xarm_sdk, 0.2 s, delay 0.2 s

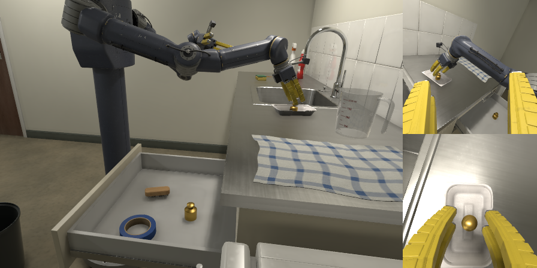R 895 -85 346, 48 9 -87, 18 -98 0, 45. L 553 70 554, 68 -73 -7, -65 -65 40, 110. Camera 699 -1206 586, -17 92 -35, 98 19 2
right.set_servo_cartesian([895.3, -84.9, 345.9, -179.8, -29.2, 10.2])
right.set_gripper_position(350)
left.set_servo_cartesian([553.4, 70.4, 554.4, 99.9, -66.2, 33.8])
left.set_gripper_position(849)

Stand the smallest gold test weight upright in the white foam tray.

right.set_servo_cartesian([866.8, -89.8, 417.0, -179.7, -29.1, 10.2])
right.set_gripper_position(342)
